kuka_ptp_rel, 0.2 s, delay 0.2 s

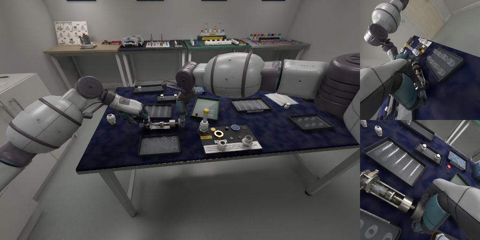R joints 127 27 -102 87 83 -73 60, 795 -27 36, -43 0 -90, 90 1 -43, 35, tips 22 19 154, 22 95 154, 9 54 92. L joints 80 45 -37 99 90 -73 -59, 769 181 60, 27 -12 -95, -1 99 -13, 17, tips 21 -32 153, 23 -84 155, 9 -55 93. Torso joints 306. Base. Head -1 40. Camera 251 -3 506, 76 -2 -64, -2 -100 0

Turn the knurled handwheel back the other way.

R: PTP_REL {A1 0.21, A2 0.09, A3 -0.21, A4 0.58, A5 -0.75, A6 0.08, A7 0.45}
R: GRIP(28.4)
R: SET_thumb({thumb_x 0.0, thumb_y 1.2, thumb_z 0.0})
R: SET_index({index_x 0.0, index_y 3.4, index_z 0.9})
L: PTP_REL {A1 -0.03, A2 0.05, A3 0.03, A4 0.07, A5 0.02, A6 0.01, A7 0.01}
L: GRIP(15.4)
